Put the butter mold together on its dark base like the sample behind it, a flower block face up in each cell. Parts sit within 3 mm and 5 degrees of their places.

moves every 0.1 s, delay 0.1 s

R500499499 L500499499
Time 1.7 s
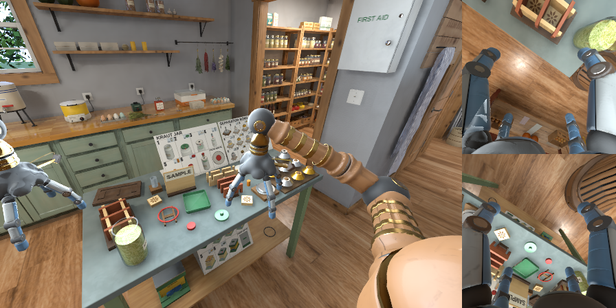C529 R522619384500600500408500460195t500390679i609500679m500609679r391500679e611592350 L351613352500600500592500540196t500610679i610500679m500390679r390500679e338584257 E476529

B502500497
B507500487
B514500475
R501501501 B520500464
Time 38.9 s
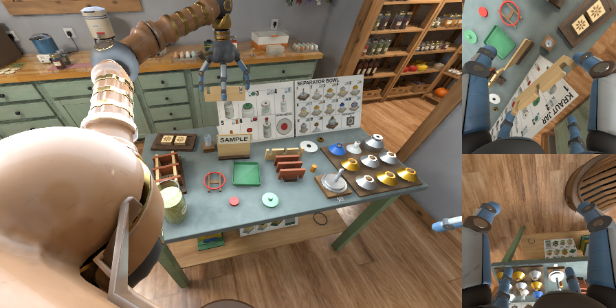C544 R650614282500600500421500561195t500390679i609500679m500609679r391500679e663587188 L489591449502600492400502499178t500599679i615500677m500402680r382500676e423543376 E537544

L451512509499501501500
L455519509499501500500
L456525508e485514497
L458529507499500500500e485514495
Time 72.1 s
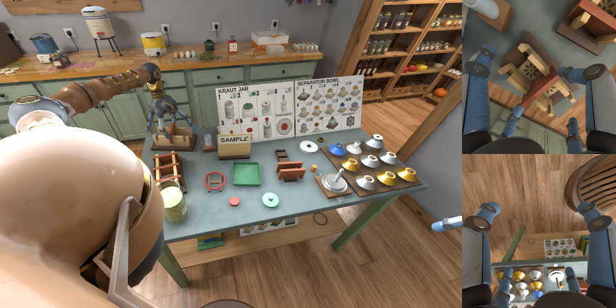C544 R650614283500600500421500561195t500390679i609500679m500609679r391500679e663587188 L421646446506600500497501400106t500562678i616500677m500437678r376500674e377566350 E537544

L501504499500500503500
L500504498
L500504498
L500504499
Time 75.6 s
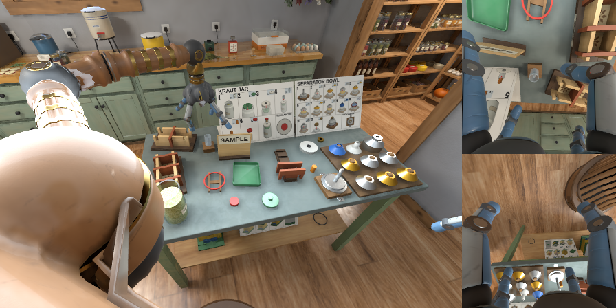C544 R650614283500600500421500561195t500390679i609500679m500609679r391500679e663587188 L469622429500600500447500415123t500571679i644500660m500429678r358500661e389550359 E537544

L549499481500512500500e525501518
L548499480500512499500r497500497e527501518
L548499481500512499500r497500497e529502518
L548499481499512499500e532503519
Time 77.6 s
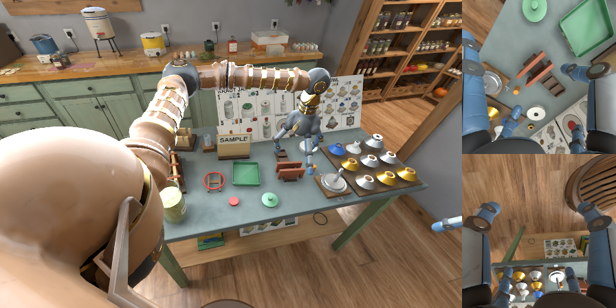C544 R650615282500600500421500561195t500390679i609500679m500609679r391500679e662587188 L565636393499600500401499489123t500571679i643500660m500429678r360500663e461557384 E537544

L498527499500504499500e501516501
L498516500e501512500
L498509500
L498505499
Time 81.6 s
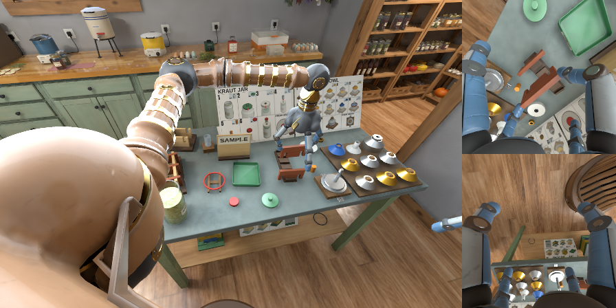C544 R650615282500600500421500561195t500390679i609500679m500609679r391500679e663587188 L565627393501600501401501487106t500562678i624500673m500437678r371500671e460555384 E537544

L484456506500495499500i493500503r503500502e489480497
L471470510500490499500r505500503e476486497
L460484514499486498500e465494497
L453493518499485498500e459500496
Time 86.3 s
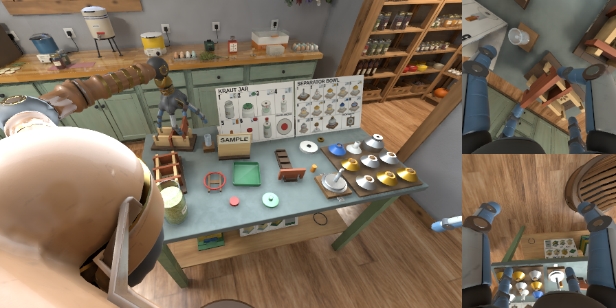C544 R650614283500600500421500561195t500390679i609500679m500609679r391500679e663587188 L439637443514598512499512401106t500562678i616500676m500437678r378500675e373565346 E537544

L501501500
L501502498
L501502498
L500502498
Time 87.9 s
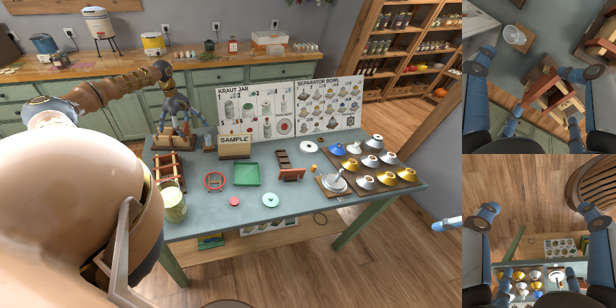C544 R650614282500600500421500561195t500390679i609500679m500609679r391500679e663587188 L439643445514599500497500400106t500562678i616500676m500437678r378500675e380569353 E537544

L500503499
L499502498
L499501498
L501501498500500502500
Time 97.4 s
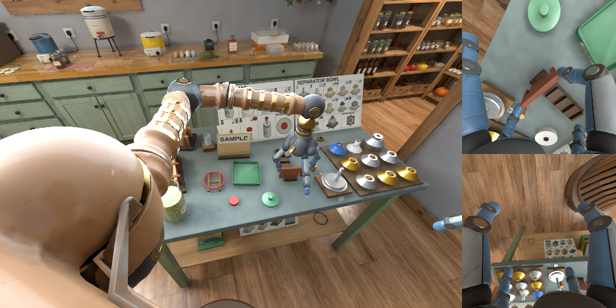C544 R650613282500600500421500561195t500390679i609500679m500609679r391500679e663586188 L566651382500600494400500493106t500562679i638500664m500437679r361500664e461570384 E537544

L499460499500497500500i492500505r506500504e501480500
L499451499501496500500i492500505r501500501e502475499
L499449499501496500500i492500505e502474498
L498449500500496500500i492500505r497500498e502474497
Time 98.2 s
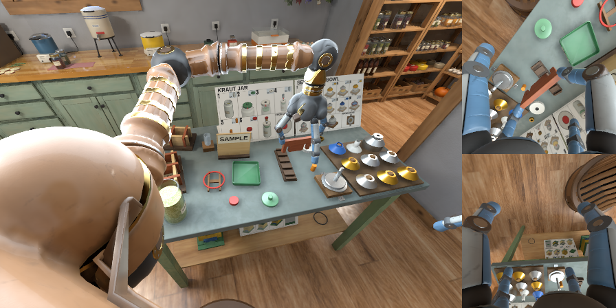C544 R650613282500600500421500561195t500390679i609500679m500609679r391500679e662586189 L560611384501600496402500480106t500562679i619500676m500437679r373500672e456548383 E537544

L452494517501488500500e458495495
L450498518501489501500e459499494
L450500518501489501500e460502493
L451500518501489500500e460502491
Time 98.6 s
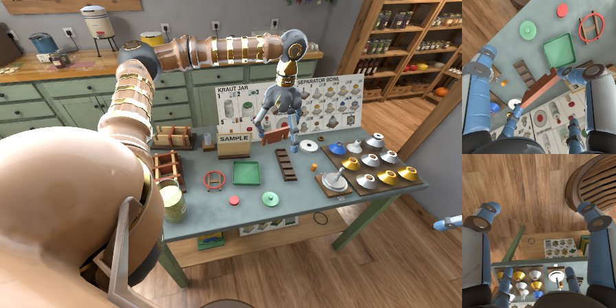C544 R650613282500600500421500561195t500390679i609500679m500609679r391500679e663586188 L539608392501600499407501462106t500562679i616500677m500437679r373500673e437544380 E537544

L451499518501490500500e461501489
L450499517501490501500e463499487
L450500517502490501500e465499486
L451500518502490501500e466500485
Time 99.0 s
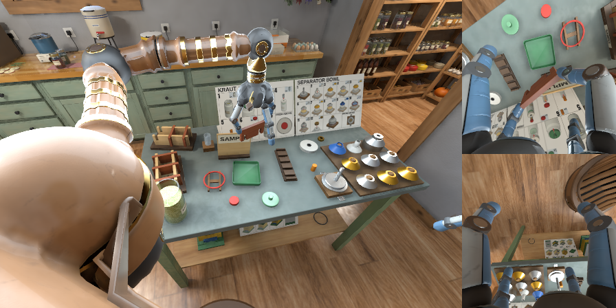C544 R650613282500600500421500561195t500390679i609500679m500609679r391500679e663586188 L517608401502600501415502448106t500562679i616500677m500437679r373500673e417545374 E537544

L451499518501489501500e467501484
L451499517501489501500e469500483
L451499517502490501500e470500482
L451499517502490501500e472501482
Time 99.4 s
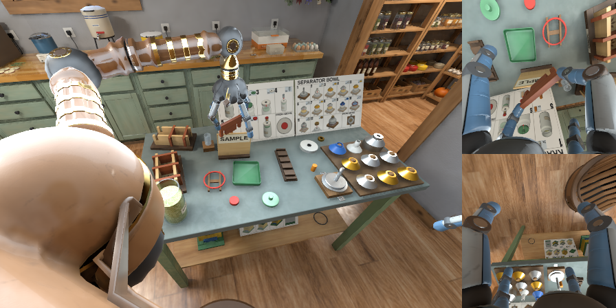C544 R650613282500600500421500561195t500390679i609500679m500609679r391500679e663586189 L496609409501600504424503435106t500562679i616500677m500437679r373500673e401545366 E537544

L451499517501489500500e475503483
L451499517501489500500e478500483
L451499518502489501500e479500483
L452499517502490501500e481502484
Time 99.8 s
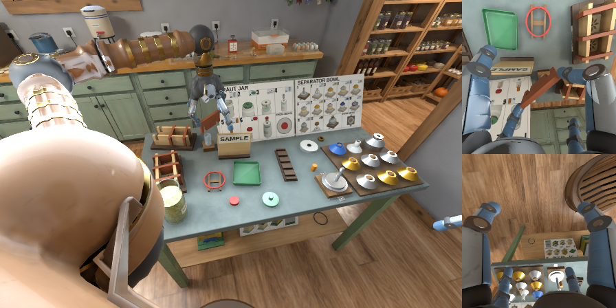C544 R650613283500600500421500561195t500390679i609500679m500609679r391500679e663586189 L474609418500600505436504423106t500562679i616500677m500437679r373500673e388545357 E537544

L452499516502490501500e482503484
L451499517502489501500e485500485
L452499517502489501500e487501487
L452498517502490501500e488502488
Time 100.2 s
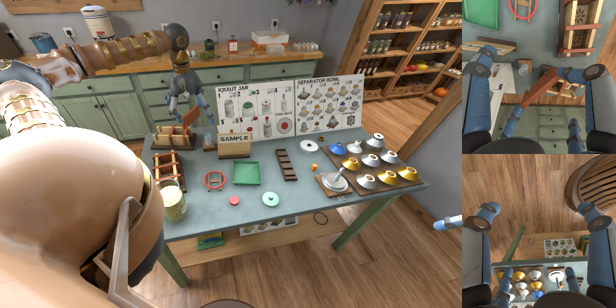C544 R650613283500600500421500561195t500390679i609500679m500609679r391500679e663586189 L452609426499600508450506414106t500562679i616500677m500437679r373500673e379546349 E537544

L451499517502490500500e489501488
L451499517502489500500e491501490
L452498517502489501500e493502492
L453499517502489501500e495502494
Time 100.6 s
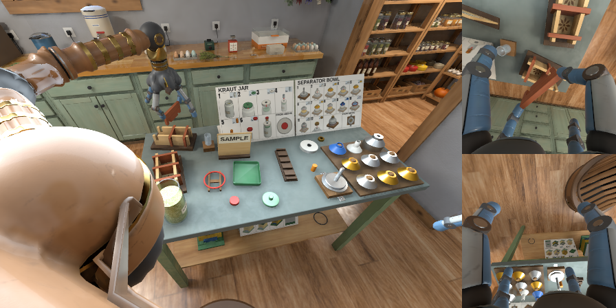C544 R650613283500600500421500561195t500390679i609500679m500609679r391500679e664586189 L430609435498600509464508407106t500562679i616500677m500437679r373500673e373547343 E537544

L454500516502489501500e496502495
L457503515503489501500e497504498
L463514512503490501500e497510500
L472527509502491501500e497516500
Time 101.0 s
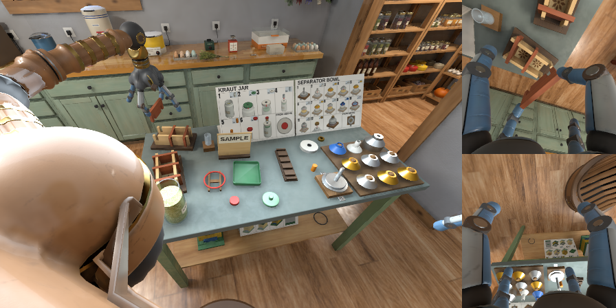C544 R650613283500600500421500561195t500390679i609500679m500609679r391500679e664586189 L410611443495599511481510402106t500562679i616500677m500437679r373500673e370549340 E537544

L485536505502492501500e498517501
L496538501502493501500
L501534498501495501500
L502526498501497500500
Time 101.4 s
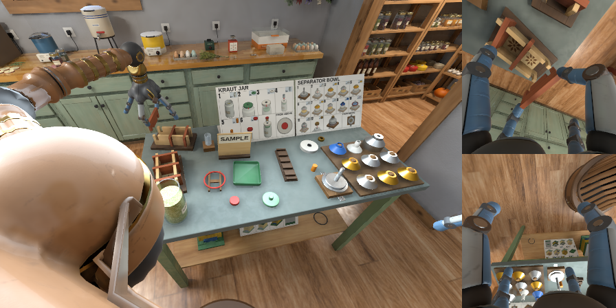C544 R651613283500600500421500561195t500390679i609500679m500609679r391500679e664586189 L404627445493599512492511401106t500562679i616500677m500437679r373500673e369556339 E537544

L501517498501498500500
L500509498
L501503498
hold
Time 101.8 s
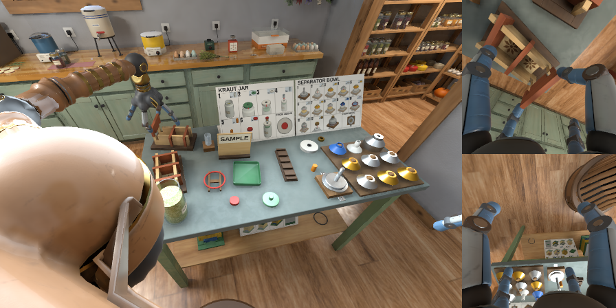C544 R651613283500600500421500561195t500390679i609500679m500609679r391500679e664586189 L404634445493599512495512401106t500562678i616500677m500437679r373500673e368562339 E537544

hold
hold
hold
L501498498
hold
L501498498
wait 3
L501499499500500501500
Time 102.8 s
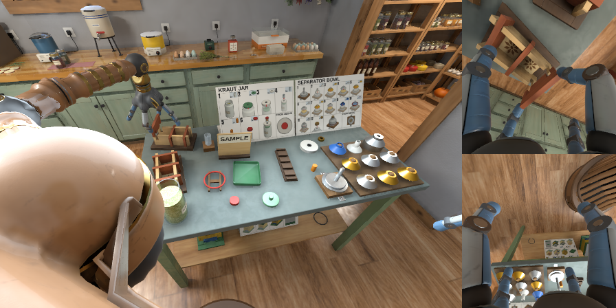C544 R651613283500600500421500561195t500390679i609500679m500609679r391500679e664586189 L404634445493599512495512401106t500562678i616500677m500437679r373500673e368562339 E537544

L501499500500501502500
L501501499e503498504
L500503498e502500503
L500502499e502500502
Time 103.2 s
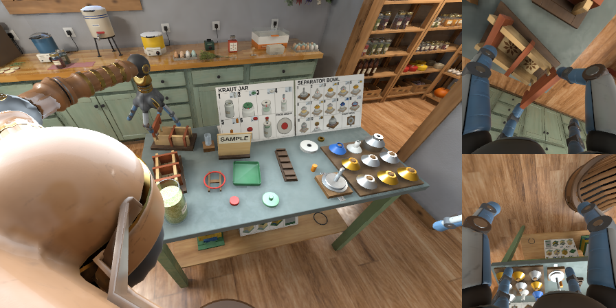C544 R650613283500600500421500561195t500390679i609500679m500609679r391500679e664586189 L404635445491599512493512401106t500562678i616500677m500437679r373500673e369561340 E537544

L500501500
L500501499
L499502498
L499502497
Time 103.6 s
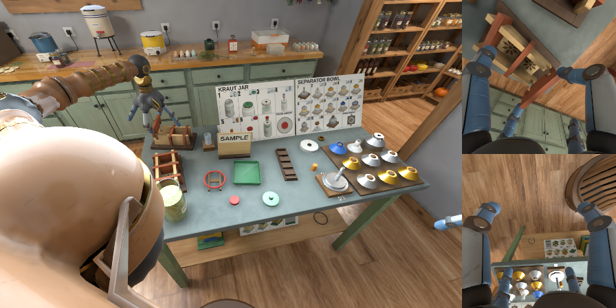C544 R651612283500600500421500561195t500390679i609500679m500609679r391500679e664585189 L404636445491599512494512401106t500562678i616500677m500437679r373500673e369561340 E537544

L500502498
L500501499
L500501501
L500501502497499500500
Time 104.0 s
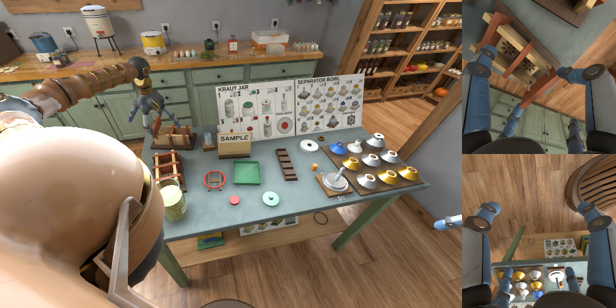C544 R651612283500600500421500561195t500390679i609500679m500609679r391500679e664585189 L404637445491599512494512401106t500562678i616500677m500437679r373500673e369562340 E537544

L501502502494499500500
L501503503494499501500
L501503502494499501500
L500503501
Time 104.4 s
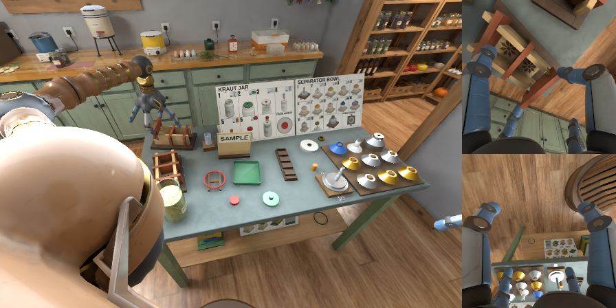C544 R651612283500600500421500561195t500390679i609500679m500609679r391500679e664585189 L404639447491599504495503400106t500562678i616500677m500437679r373500673e373562345 E537544

L500503500498500500500
L500503499
L501504499
L501504499
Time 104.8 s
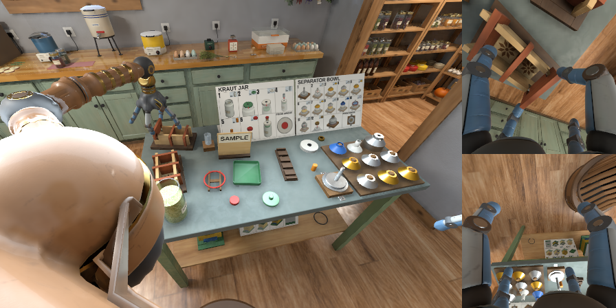C544 R650612283500600500421500561195t500390679i609500679m500609679r391500679e664585189 L404641447491600500495500400106t500562678i616500677m500437679r373500673e375563348 E537544

L501504498
L501503498
L501501498
L500501499500500499500
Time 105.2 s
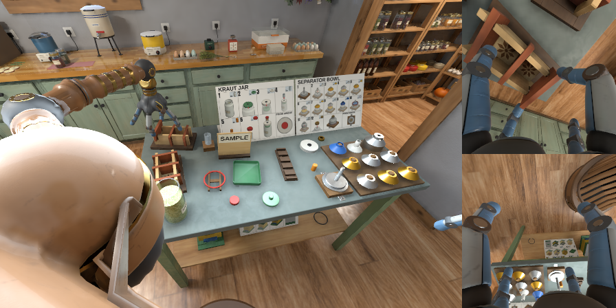C544 R650612283500600500421500561195t500390679i609500679m500609679r391500679e664586189 L404643447491600501495500400106t500562678i616500677m500437679r373500673e375565348 E537544

L499502499500500497500
L498503499500500496500
L498505499500500496500
L498505499500500497500e500502500
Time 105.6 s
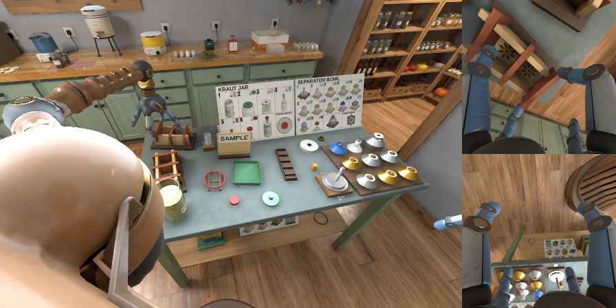C544 R650612283500600500421500561195t500390679i609500679m500609679r391500679e664585189 L404645447495600500495500400106t500562678i616500677m500437679r373500673e375567348 E537544

L499504499500500498500
L499503498501500498500
L500504498
L499504499500500498500
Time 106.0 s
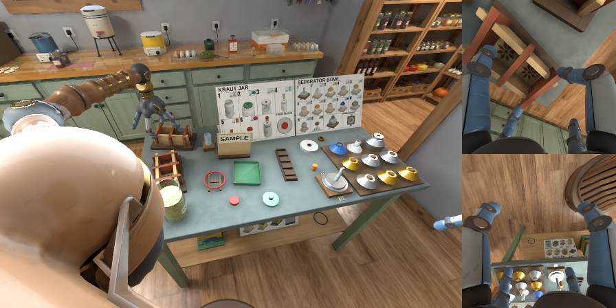C544 R650613283500600500421500561195t500390679i609500679m500609679r391500679e664586189 L404648447499600500496500400106t500562678i616500677m500437679r373500673e374568347 E537544

L499504499500500497500
L499504499500500497500
L499504499500500497500
L500503499
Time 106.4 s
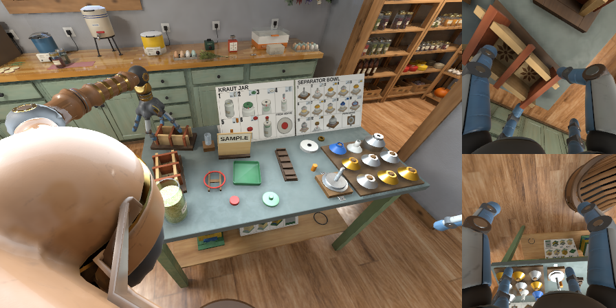C544 R650612283500600500421500561195t500390679i609500679m500609679r391500679e664586189 L404650447503600499495500400106t500562678i616500677m500437679r373500673e374571347 E537544

L500501498501500499500
hold
hold
hold
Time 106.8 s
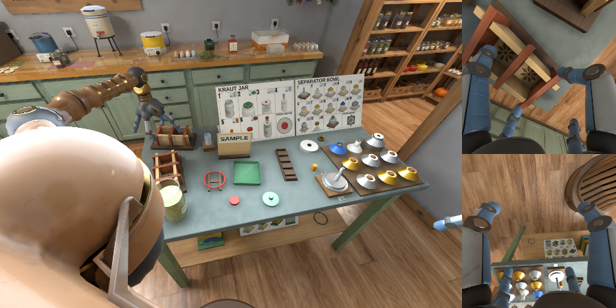C544 R651612283500600500421500561195t500390679i609500679m500609679r391500679e664586189 L403651447505600500495500400106t500562678i616500677m500437679r373500673e374572346 E537544

L500500499500500500500t500489498m500517497r499500499
Lt500500501m500501500r499500500
Lt500501500m500499500r499500500
Lt500501500m500499500
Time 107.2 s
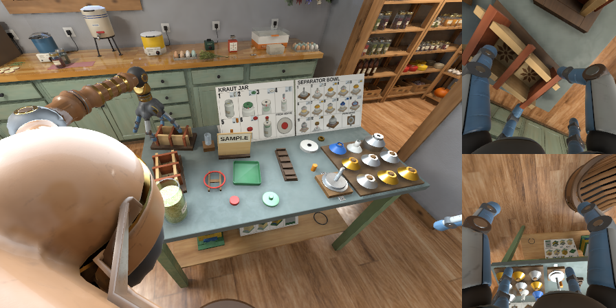C544 R650612283500600500421500561195t500390679i609500679m500609679r391500679e664586189 L404651447505600499495499400109t500563679i616500677m500435679r374500673e374572346 E537544

L500498498t500501499m500499500
L500496498t500502500m500498500
L500492499t500510500i513500493m500492500r492500494
L500486499t500514500i517500491m500487500r488500492
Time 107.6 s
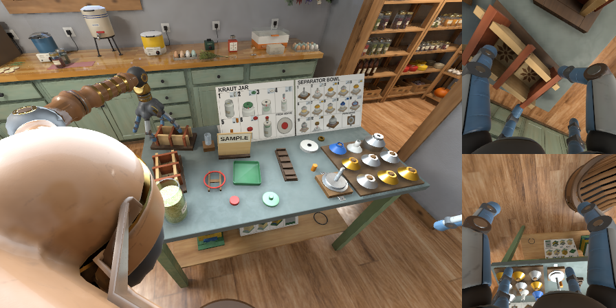C544 R651612283500600500421500561195t500390679i609500679m500609679r391500679e664586189 L403650447505600500495500400113t500566679i616500677m500433679r374500673e374572346 E537544

L501474498t500516500i519500489m500484500r490500493
L501464498t500511500i515500489r485500488e501481502
L500460499t500506500i510500492r490500492e503476503
L500461499i508500493r491500493
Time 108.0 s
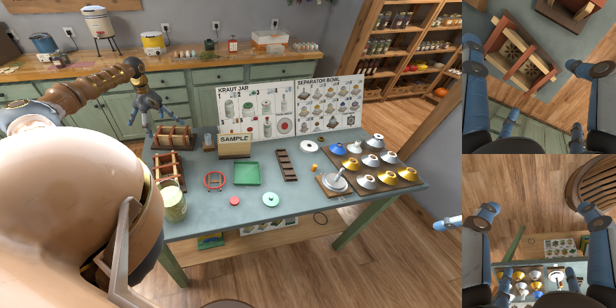C544 R651613283500600500421500561195t500390679i609500679m500609679r391500679e664586189 L404639447504600500495500400147t500583679i638500665m500417679r362500665e373568346 E537544

L501467499i510500492r492500493
L500473499r495500496
L500483498i504500497
L500489498
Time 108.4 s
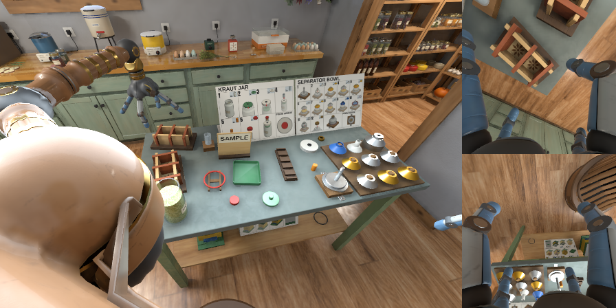C544 R650612283500600500421500561195t500390679i609500679m500609679r391500679e664585189 L403625447505600500495500400149t500584679i646500658m500416679r354500658e374559346 E537544

hold
Lr498500498
hold
hold
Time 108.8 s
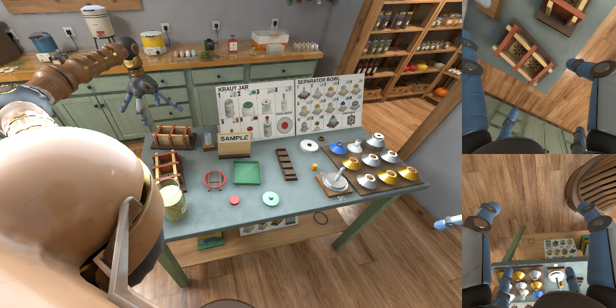C544 R650612283500600500421500561195t500390679i609500679m500609679r391500679e664585189 L404623447505600500495500400149t500584679i645500659m500416679r356500660e374558346 E537544

Lr497500497
hold
hold
hold
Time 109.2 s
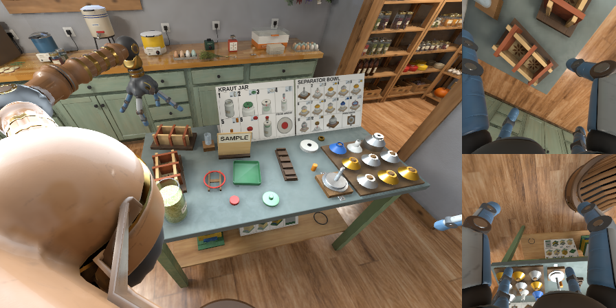C544 R651612283500600500421500561195t500390679i609500679m500609679r391500679e664586189 L403623447505600500495500400149t500584679i645500659m500416679r356500660e374558346 E537544

hold
hold
hold
hold
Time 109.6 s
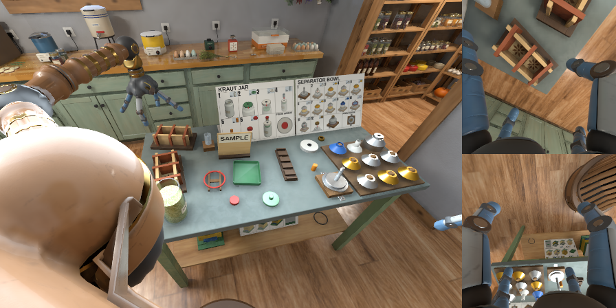C544 R651612283500600500421500561195t500390679i609500679m500609679r391500679e664586189 L403623447505600500495500400149t500584679i645500659m500416679r356500660e374558346 E537544

done
